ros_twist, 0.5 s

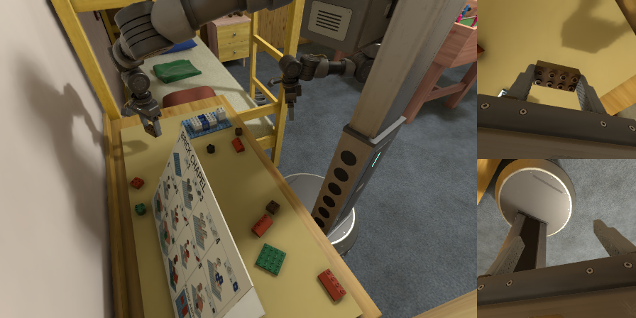R 230 16 21, -11 -14 -98, 67 -74 3, 110. L 446 583 71, 0 1 -100, 97 24 0, 62. Base. Camera -339 788 665, 54 -43 -72, -64 -77 -1

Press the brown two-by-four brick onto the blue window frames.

right_twist: {linear: {x: 0.000, y: 0.000, z: 0.000}, angular: {x: 0.00, y: 0.00, z: 0.00}}
right_gripper: {position: 0.110}
left_twist: {linear: {x: -0.054, y: -0.202, z: 0.042}, angular: {x: 0.00, y: 0.00, z: -0.49}}
left_gripper: {position: 0.053}
cmd_vel: {linear: {x: 0.000, y: 0.000}, angular: {z: 0.000}}
